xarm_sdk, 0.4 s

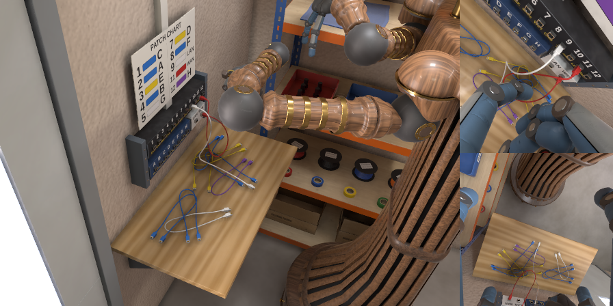R 356 -166 592, -20 15 -97, 43 90 5, 195, tips 0 -110 179, 109 0 179, 0 109 179, -109 0 179. L 662 18 379, 57 -4 -82, 82 -4 58, 0, tips 0 -21 146, 20 0 179, 0 24 105, -20 0 179. Base. Camera 266 1226 1254, 22 -72 -66, -94 -34 5
right.set_servo_cartesian([355.8, -165.6, 592.1, 177.0, -13.9, 154.9])
right.set_gripper_position(850)
right.move_thumb(0.0, -109.7, 178.9)
right.move_index(109.4, 0.0, 179.0)
right.move_middle(0.0, 109.5, 179.0)
right.move_ring(-109.4, 0.0, 179.0)
left.set_servo_cartesian([662.3, 18.4, 379.3, 144.9, 0.3, 86.7])
left.set_gripper_position(0)
left.move_thumb(0.0, -21.3, 146.3)
left.move_index(19.5, -0.4, 178.7)
left.move_middle(0.0, 24.0, 104.6)
left.move_ring(-19.6, 0.2, 178.7)
base.move(0.0, 0.0, 0.0)

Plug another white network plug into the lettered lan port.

right.set_servo_cartesian([355.6, -165.5, 592.1, 177.0, -13.9, 154.9])
right.move_thumb(0.0, -109.6, 178.9)
right.move_middle(0.0, 109.4, 179.0)
left.set_servo_cartesian([661.0, 18.5, 376.7, 145.0, 0.4, 84.7])
left.move_thumb(0.0, -26.3, 141.2)
left.move_index(19.4, -0.4, 178.7)
left.move_middle(0.0, 25.2, 111.0)
left.move_ring(-20.5, 0.2, 178.5)
